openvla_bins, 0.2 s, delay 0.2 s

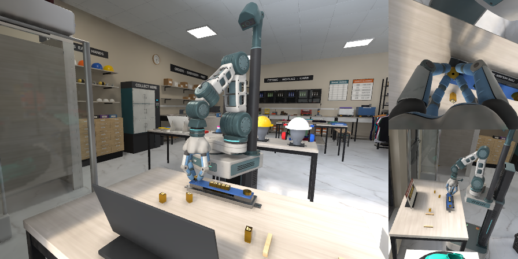R 9 183 737, -1 99 12, 54 11 -83, 23, tips 0 -20 157, 20 0 158, 0 22 157, -22 0 157. Base. Camera 324, 1 -99 -12

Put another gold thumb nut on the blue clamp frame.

128 117 125 128 83 123 13 128 128 128 128 128 128 128 128 128 128 128 128 128 128 128
